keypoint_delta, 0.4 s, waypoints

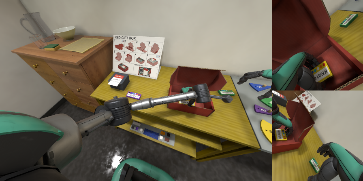R 514 354 291, -7 99 14, -35 -15 92, 78, tips 15 0 124, 21 93 125, 4 93 125, -12 93 122, -28 96 107. L 280 481 325, 1 100 2, -31 2 -95, 51, tips 14 -11 124, 21 -77 126, 4 -77 126, -12 -77 122, -27 -73 109. Base. Camera 1222, -6 74 67, 100 8 0

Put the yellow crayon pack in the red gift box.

R513518565486492484540511480t500505500i500497500m500497500r500498500l500498501 L500482499494500483505499518t500509500i500487500m500488500r500487500l500482499 B500500500
